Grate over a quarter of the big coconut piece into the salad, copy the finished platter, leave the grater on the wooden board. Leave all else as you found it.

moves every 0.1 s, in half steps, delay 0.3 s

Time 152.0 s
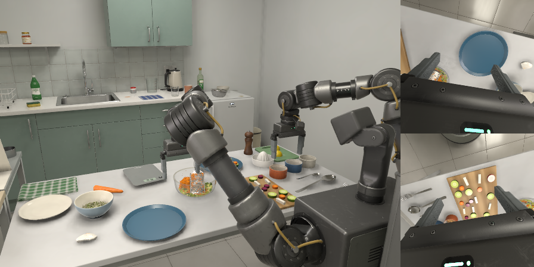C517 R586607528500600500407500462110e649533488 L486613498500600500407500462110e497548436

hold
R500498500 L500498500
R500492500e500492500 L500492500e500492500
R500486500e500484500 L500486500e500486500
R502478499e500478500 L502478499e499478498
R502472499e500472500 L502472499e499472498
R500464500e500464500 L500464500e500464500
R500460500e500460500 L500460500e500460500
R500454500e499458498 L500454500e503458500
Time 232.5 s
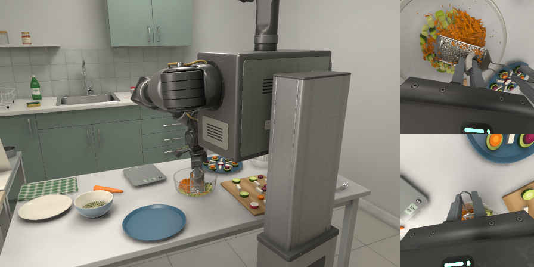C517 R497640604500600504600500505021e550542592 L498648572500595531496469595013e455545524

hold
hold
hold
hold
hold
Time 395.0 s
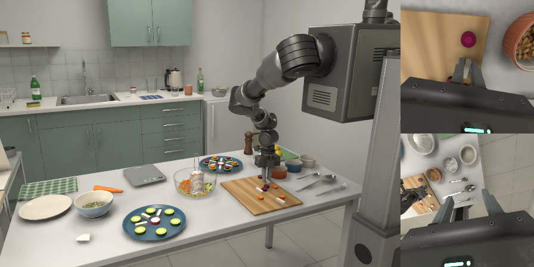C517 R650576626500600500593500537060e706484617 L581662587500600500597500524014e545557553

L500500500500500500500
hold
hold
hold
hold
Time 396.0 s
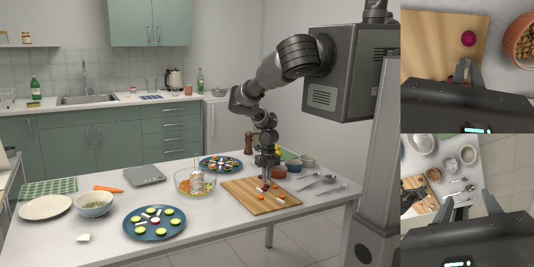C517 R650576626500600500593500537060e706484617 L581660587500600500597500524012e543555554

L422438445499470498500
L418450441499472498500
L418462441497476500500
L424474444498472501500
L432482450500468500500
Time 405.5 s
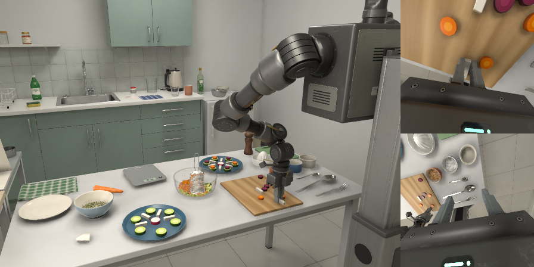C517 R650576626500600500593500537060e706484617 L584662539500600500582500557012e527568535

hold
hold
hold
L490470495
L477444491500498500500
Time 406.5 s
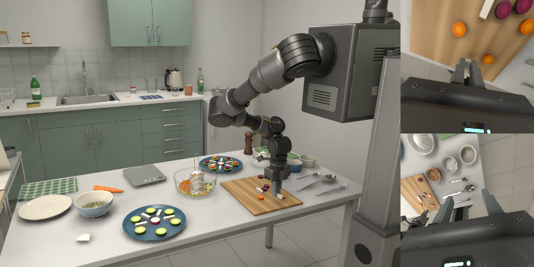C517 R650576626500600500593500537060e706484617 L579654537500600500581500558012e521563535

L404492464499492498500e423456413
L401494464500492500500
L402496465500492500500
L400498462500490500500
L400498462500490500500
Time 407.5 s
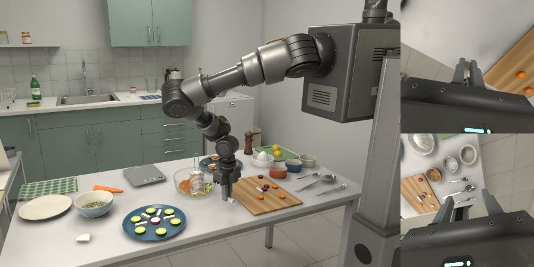C517 R650576626500600500593500537060e706484617 L525649518501600500572500570012e484542488

L401506464500492500500
L400508462500492500500
L401510464501492502500
L404514464501494502500
L405516465498494501500
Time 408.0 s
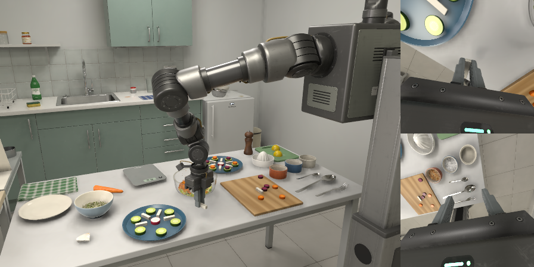C517 R650576626500600500593500537060e706484617 L499650508500600500566500575012e481533471

L413516469498494501500
L432516476500494500500
L460510484
hold
hold
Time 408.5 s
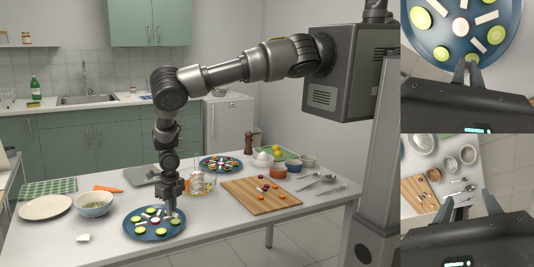C517 R650576626500600500593500537060e706484617 L473654499500600500562500579012e481532465

hold
hold
hold
hold
hold
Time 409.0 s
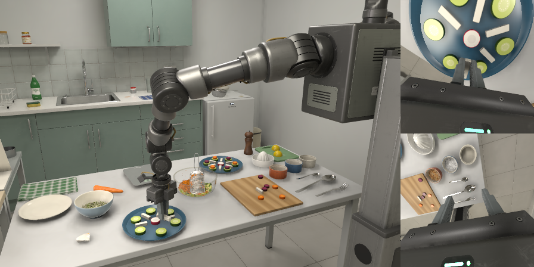C517 R650576626500600500593500537060e706484617 L468655497500600500560500580012e481533466

hold
L500518500
L500538500e504524526
L500544500
L498534501500500500507
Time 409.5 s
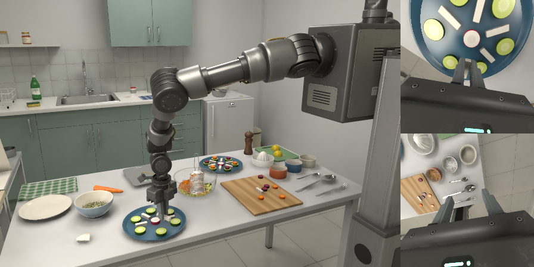C517 R650576626500600500593500537060e706484617 L468655497500600500560500580012e481533466

L502520499
hold
hold
hold
hold
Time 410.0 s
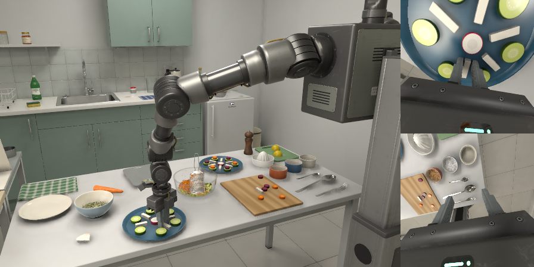C517 R650576626500600500593500537060e706484617 L468664497501600500560500580019e483539471

hold
hold
L510468505
L526442515
L551446533500498500500
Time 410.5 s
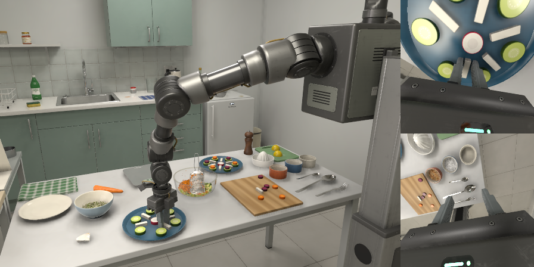C517 R650576626500600500593500537060e706484617 L468664497500600500560500580019e483539471

L577464547500496500500
L590474557
L592480559500498500500
L593484557500496500500e501510544
L595488556499496498505e503514556
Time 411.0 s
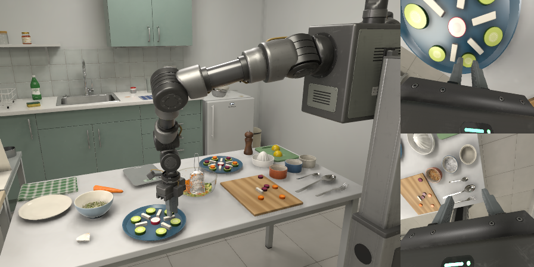C517 R650575625500600500593500537060e706484617 L478653503500600500559500581019e481532468

L593490557e506520563
L593492557500496500507
L595492559500496500500
L593494557500496500503
L592496559500496500500
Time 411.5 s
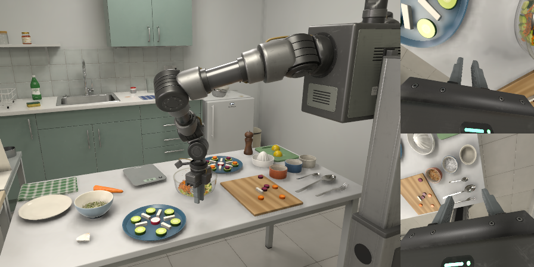C517 R650575626500600500593500537060e706484617 L503649518500600500557500582023e482536480

L593496557499496498503e534528592
L595496556499496498500e540526597
L593496557500496500503e547526596
L592498556500496500500
L593500557500496500503
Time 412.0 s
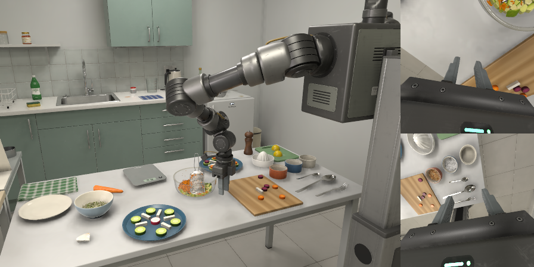C517 R650576626500600500593500537060e706484617 L529648534500600500554500584032e488544501

L593502557500496500500
L593502557500496500500
L593504557500496500500
L590506557500496500500e582516572
L593508557e588514570
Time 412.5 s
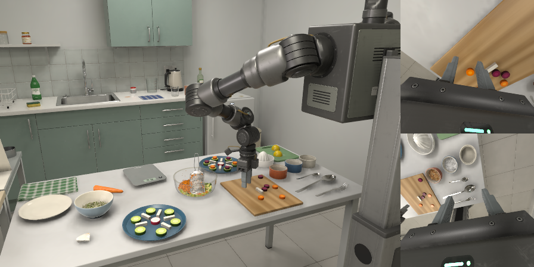C517 R650576626500600500593500537060e706484617 L551647548500600500551500586038e504551526

L589510556500498500500e590514560
L581512549500496500500
L568512540
L541508523
hold
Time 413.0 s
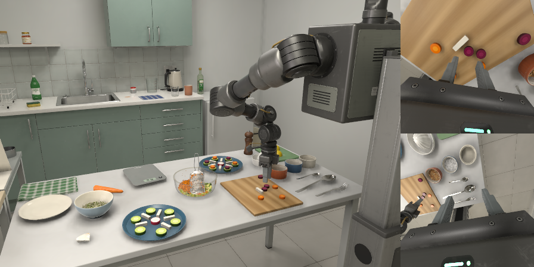C517 R650576626500600500593500537060e706484617 L576649563500600500548500588038e527556545

hold
hold
hold
hold
hold
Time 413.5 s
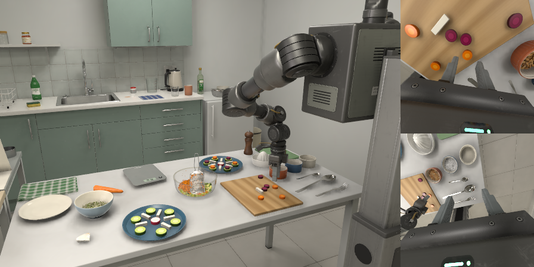C517 R650576626500600500593500537060e706484617 L588651570500600500547500589038e536558549

hold
L500500500
hold
L500512500
L500536500
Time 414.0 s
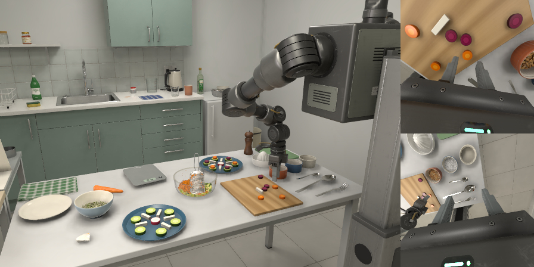C517 R650576626500600500593500537060e706484617 L588651570500600500547500588038e536558549

L500550500500500500496
L500548500
L499532498
L499516498500500500496
hold
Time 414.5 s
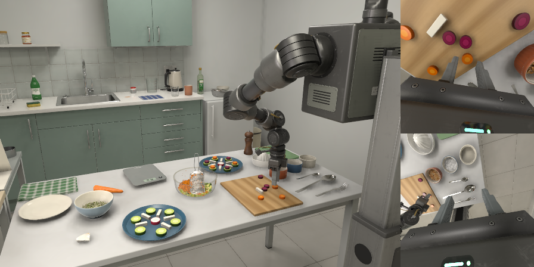C517 R650576626500600500593500537060e706484617 L588656570500600500547500588038e538561548

L500498500503500500496
hold
L499500498500500500496
hold
hold
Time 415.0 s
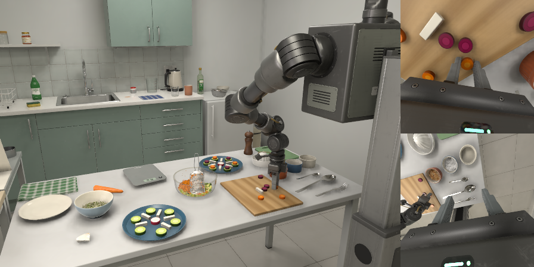C517 R650576626500600500593500537060e706484617 L588662570500600500546500589026e539564546

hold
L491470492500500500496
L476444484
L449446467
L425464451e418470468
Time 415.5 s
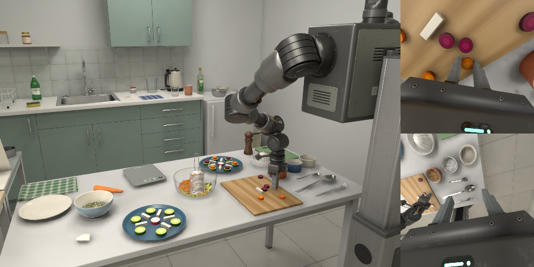C517 R650576626500600500593500537060e706484617 L588662570500600500546500589025e539564546

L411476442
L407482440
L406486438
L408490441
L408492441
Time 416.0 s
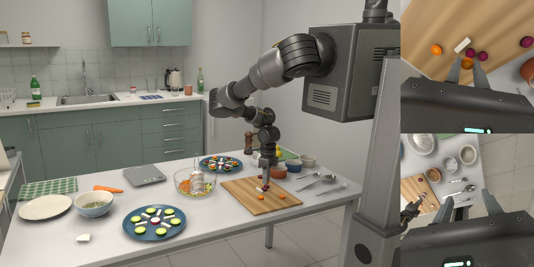C517 R650576626500600500593500537060e706484617 L573651561500600501546499589025e521556540

L409494439
L409496439
L407498440e441466411
L407498440
L408496441
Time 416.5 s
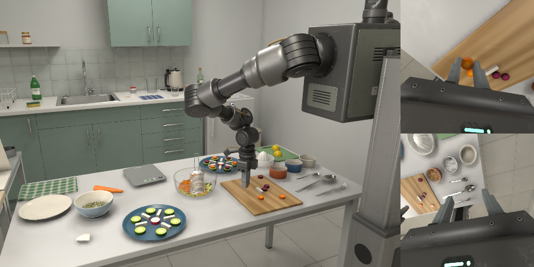C517 R650576626500600500593500537060e706484617 L548648545500600500546500589025e499550519

L410498440
L407500440
L407504440
L407504443
L408506441
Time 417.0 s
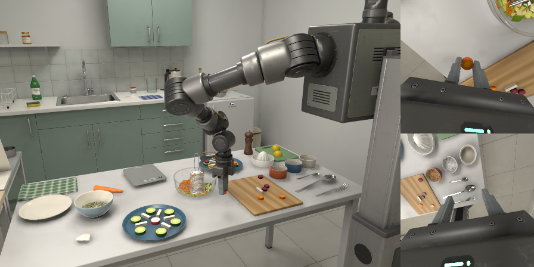C517 R650576626500600500593500537060e706484617 L523647529500600500546500589025e485542494

L408508441e491468440
L408512441
L410512443
L421514447
L434514456
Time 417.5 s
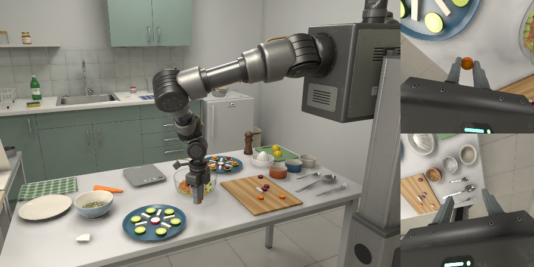C517 R650576626500600500593500537060e706484617 L498649513500600500546500589025e481534473

L461510476
hold
hold
hold
hold
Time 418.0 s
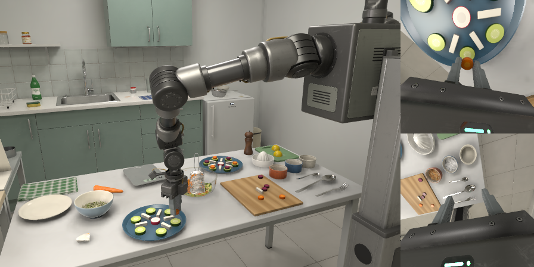C517 R650575626500600500593500537060e706484617 L479652500500600500547500589025e481531465

hold
hold
hold
hold
L500518500
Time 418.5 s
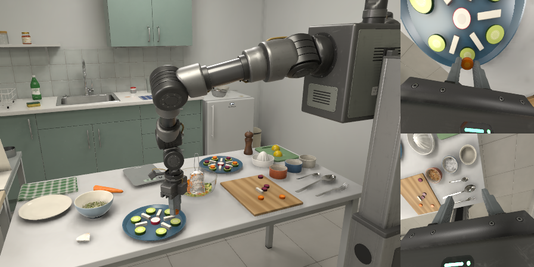C517 R650576626500600500593500537060e706484617 L479652501500600500546500589025e481531465

L500536500
L502542499
L500536500500500500510
L500520500
L500506500
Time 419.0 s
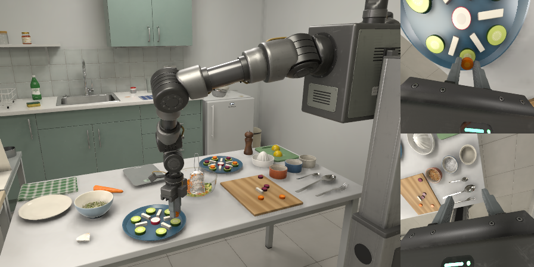C517 R650576626500600500593500537060e706484617 L479656501500600500546500589025e482534467

hold
hold
hold
hold
hold
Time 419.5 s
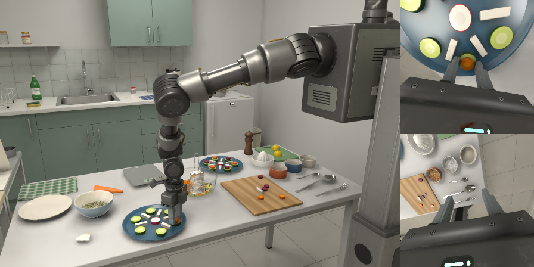C517 R650576626500600500593500537060e706484617 L479661501500600500546500589035e482537470

L510468505500504500500
L523442515500510500500
L548444535500520500500
L575462554500528500500
L588474564500530500500e499506548
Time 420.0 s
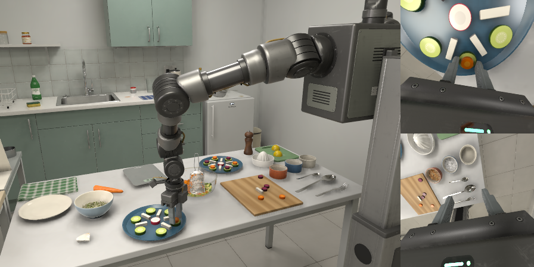C517 R650576626500600500593500537060e706484617 L480659501500600500547500588035e482536469

L588482564500526500500e501510560
L582488559500526500500
L575490554499530498500
L574492553499534498500
L574494553500536500500
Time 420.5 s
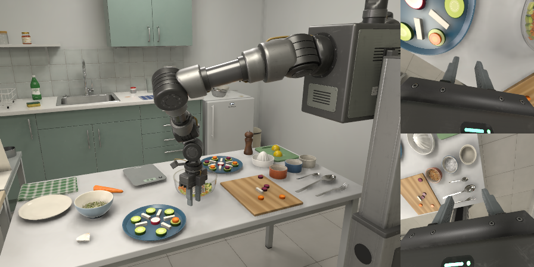C517 R650576626500600500593500537060e706484617 L498649515500600500566500575035e481533475

L579496556500536500500
L583496561500536500500e528522592
L588498564500538500500e534520599
L588498564500538500500e541518601
L589500561500538500500
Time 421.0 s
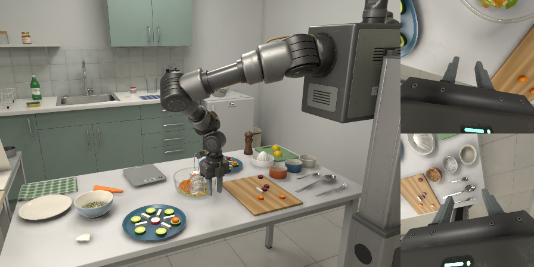C517 R650575626500600500593500537060e706484617 L519647529500600500586500551035e485539494

L587500562500538500500
L583500561500536500500
L582502559500536500500
L583506558500536500500
L585508559500532500500
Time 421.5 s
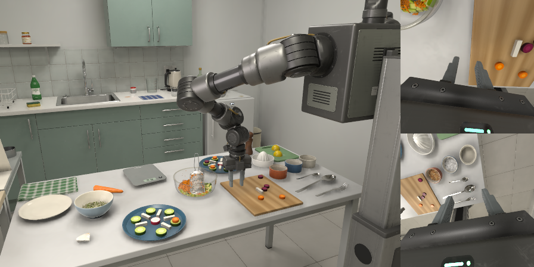C517 R650576626500600500593500537060e706484617 L542646546500600500598500518035e497545520

L586512561500530500500
L587514562500530500500e587510568
L579516556500530500500e582506559
L564514545500524500500
L539510527502514499500
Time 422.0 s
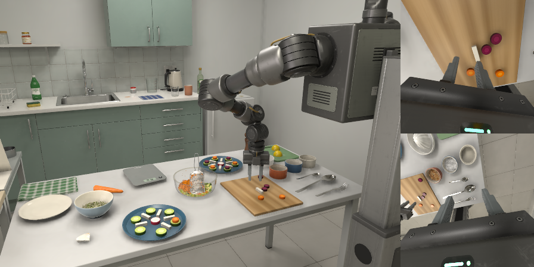C517 R650576626500600500593500537060e706484617 L562648560500600500599500490035e516549541

hold
hold
L497498497500500500500
hold
L501500502
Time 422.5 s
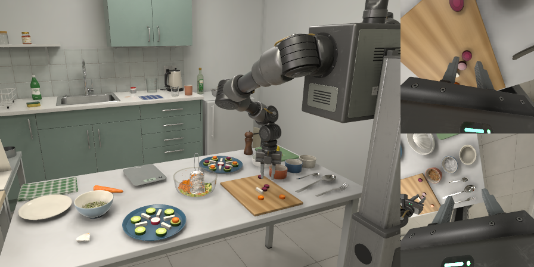C517 R650576626500600500593500537060e706484617 L579651572500600500595500470035e531550550

hold
hold
hold
hold
L500522500500500500503
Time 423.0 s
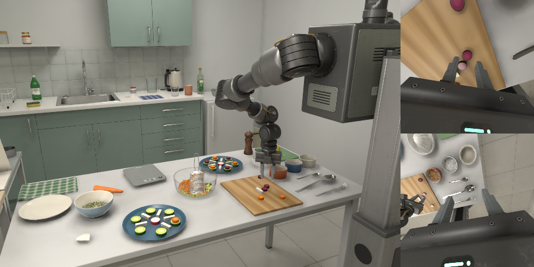C517 R650576626500600500593500537060e706484617 L579651572500600500595500470035e531550550

L500546503500500500496
L500552503
L500544500
L500524500500500500496
L500508497500500500496
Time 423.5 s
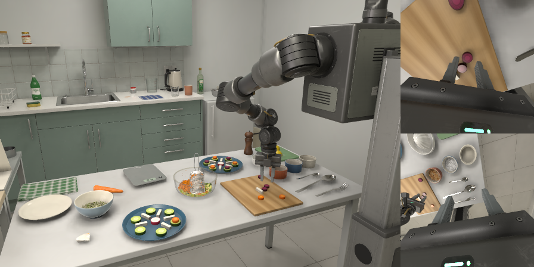C517 R650576626500600500593500537060e706484617 L578656572500600500595500470035e532553550

L500500500502500499496
L500500500502500499496
L500500500500500500496
hold
hold
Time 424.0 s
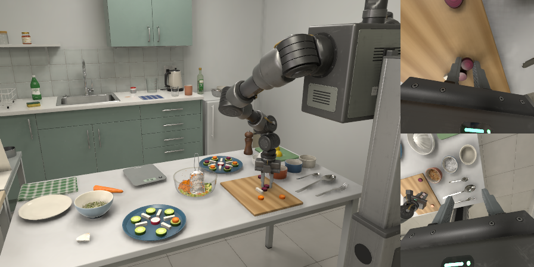C517 R650576626500600500593500537060e706484617 L578662572500600500595500470025e534557549

hold
L492468496
L479438491500498500500
L455430478500494500500
L431442465500490500500
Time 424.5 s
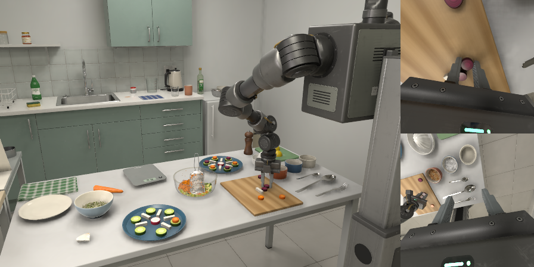C517 R650576626500600500593500537060e706484617 L578662572500600500595500470025e534557549

L417452458500488500500
L411460454497490500500
L410468453499490498500
L407476453500488500500e423466434
L407484453500486500500e430468430
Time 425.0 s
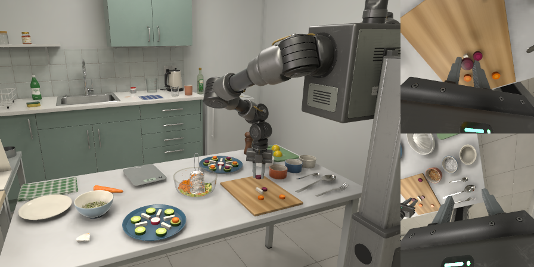C517 R650576626500600500593500537060e706484617 L565647565500600501597500476025e517547543

L407490453498486501500
L403492451500484500500
L403494451500484500500
L406496451500486500500
L406498451500486500500
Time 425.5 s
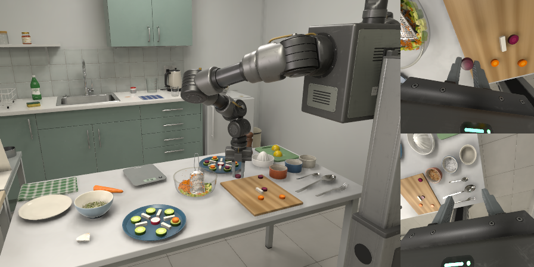C517 R650576626500600500593500537060e706484617 L540641553500600500599500487025e497538525

L406502451500486500500
L405504452498486501500
L406508454500486500500e480482433
L405512452501484502500e484484435
L407518453501486502500e489490444
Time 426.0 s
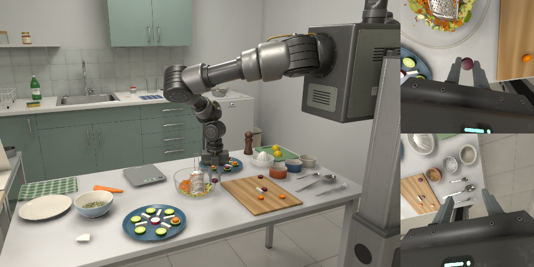C517 R650576626500600500593500537060e706484617 L515640540500600500600500501025e485533501

L410524453500488500500
L410528453500490500500
L411532454500490500500
L424534463500490500500
L437532469500492503500
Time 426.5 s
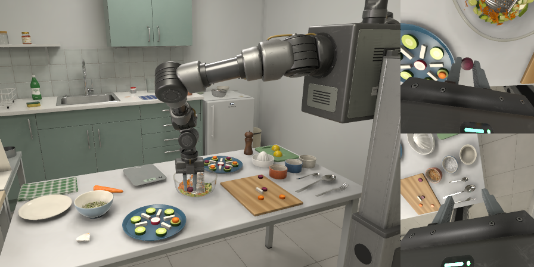C517 R650576626500600500593500537060e706484617 L489644527501600500599499514025e481530485

L466520484500496503500
L490506495
hold
hold
hold
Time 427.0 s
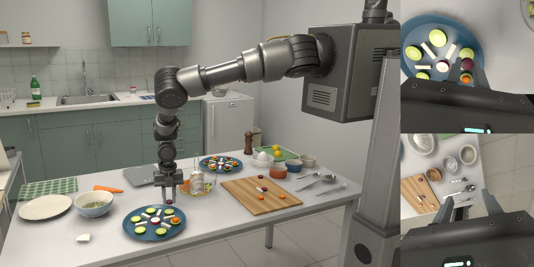C517 R650576626500600500593500537060e706484617 L471652518500600500598500521025e481533481

hold
hold
hold
hold
L500518500
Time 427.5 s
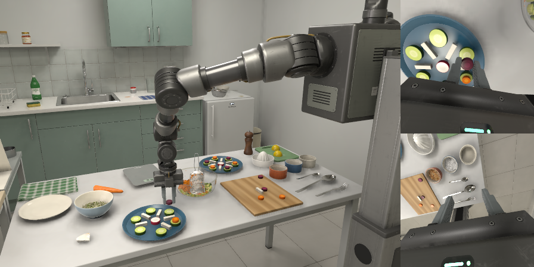C517 R650576626500600500593500537060e706484617 L471652518500600500598500521025e481534481

L500538500
L500544500
L500536500500500500510
L500520500
hold
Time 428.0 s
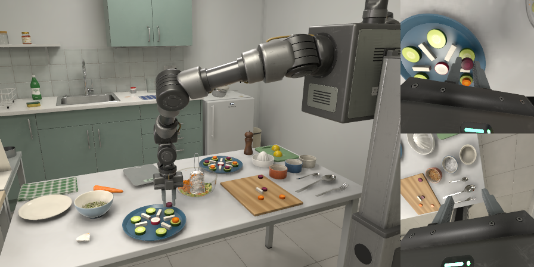C517 R650576626500600500593500537060e706484617 L471656518500600500598500521025e482536483

hold
hold
hold
hold
hold
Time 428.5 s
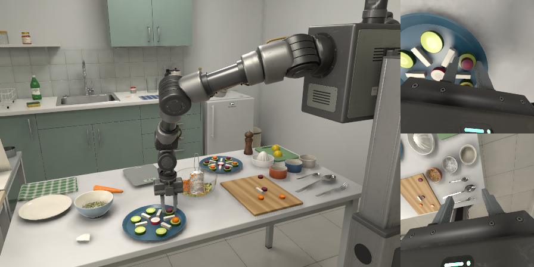C517 R650576626500600500593500537060e706484617 L471661518500600500598500521035e483540485

hold
L507468502500496500500
L516438507500492500500
L540432519500480500500
L566444528500470500500e492468494
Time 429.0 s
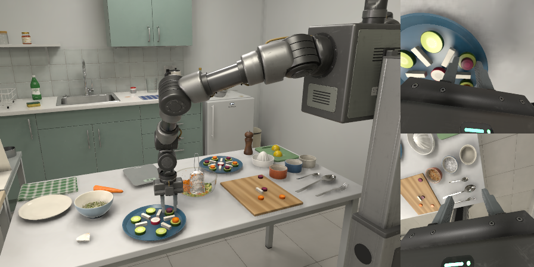C517 R650576626500600500593500537060e706484617 L471661518500600500598500521035e483540485

L581452536500466500500
L586458540500466500500
L586468540500468500500
L579478538499468498500
L570488530499466498500
